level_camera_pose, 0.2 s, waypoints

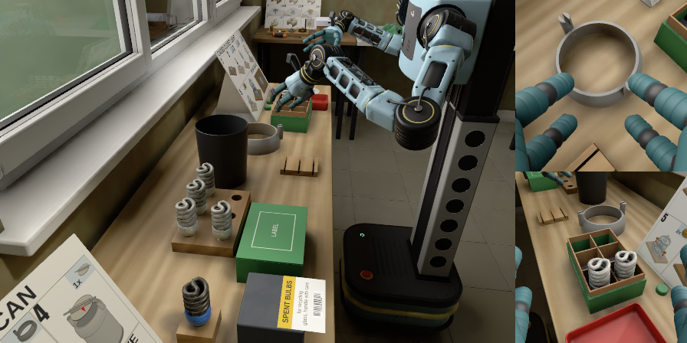R 247 373 1597, -53 30 -79, -83 0 56, 112, tips 19 -66 131, 19 66 131, -19 66 131, -19 -66 131. L 76 433 1156, -46 73 50, 78 6 63, 38, tips 19 27 131, 19 -27 131, -19 -27 131, -19 27 131. Base. Camera 1373, 0 51 86, 100 0 0
R562593649447530421417500556112t500500500i500500500m500500500r500500500 L519608539454573550578506563038t500500500i500500500m500500500r500500500 B500500500

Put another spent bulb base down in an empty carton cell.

R562593649447531421417500556112 L514608522443571541563506577039m500499500
